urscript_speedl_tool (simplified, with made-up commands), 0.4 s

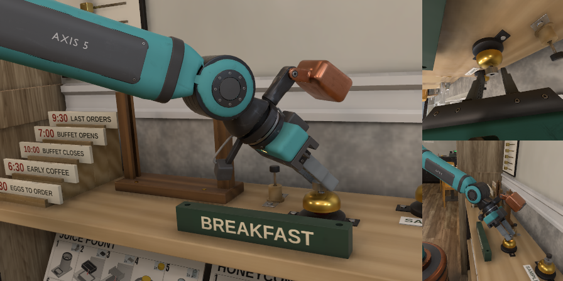R 155 201 649, 67 69 26, -36 1 93, 36. Camera 1129, -1 20 98, 100 7 0

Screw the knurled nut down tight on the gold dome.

speedl(in_tool([0.002, 0.000, 0.007, -0.01, 0.59, 0.00]), a=5)
rq_move(171)
